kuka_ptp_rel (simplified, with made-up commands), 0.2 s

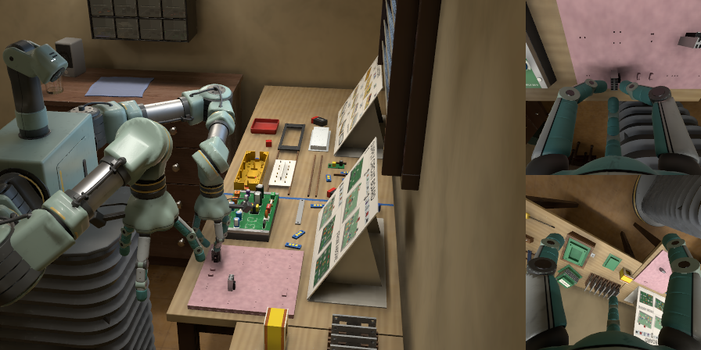R joints 119 60 -85 111 -123 146 89, 386 -320 318, 0 0 -100, 0 100 0, 142, tips 0 -82 147, 71 41 147, -71 41 147. L joints 92 41 -101 128 -125 97 -3, 382 161 54, 0 0 -100, 50 -87 0, 22, tips 0 19 147, 16 -10 147, -16 -10 146. Torso joints 293. Base. Camera 708 -1236 984, -12 88 -46, 99 14 0

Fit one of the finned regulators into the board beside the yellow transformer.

L: PTP_REL {A1 -0.38, A2 -0.08, A3 -0.18, A4 -0.10, A5 -0.38, A6 -0.22, A7 0.15}
L: GRIP(22.2)
